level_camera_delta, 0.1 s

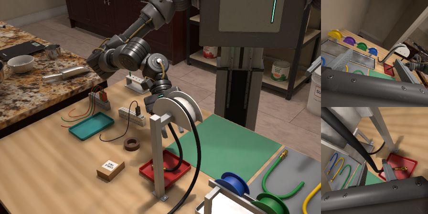R 10 559 726, 22 60 -77, -94 34 0, 39. L 412 405 695, -74 20 -64, -67 -28 69, 110. Camera 706, -2 55 84, 100 5 0

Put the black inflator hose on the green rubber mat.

R499500499500500500497 L500500501
